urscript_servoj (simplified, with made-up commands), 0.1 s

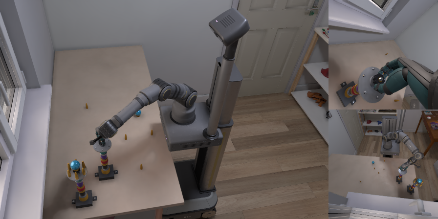R joints -35 44 0 58 -34 92 114, 521 203 279, 0 0 -100, 26 -97 0, 23, tips 12 20 105, 20 55 106, 5 55 105. Torso joints 573. Base. Camera 467 1190 1453, -17 -69 -70, -98 19 5
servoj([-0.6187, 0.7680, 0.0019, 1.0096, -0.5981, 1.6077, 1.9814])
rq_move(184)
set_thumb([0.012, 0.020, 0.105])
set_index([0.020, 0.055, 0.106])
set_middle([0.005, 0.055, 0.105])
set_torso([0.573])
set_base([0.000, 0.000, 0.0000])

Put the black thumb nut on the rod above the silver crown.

servoj([-0.6215, 0.7804, 0.0006, 0.9882, -0.5939, 1.6255, 1.9884])
rq_move(230)
set_thumb([0.017, 0.038, 0.100])
set_index([0.019, 0.046, 0.102])
set_middle([0.005, 0.049, 0.102])
set_base([0.000, 0.000, -0.0001])
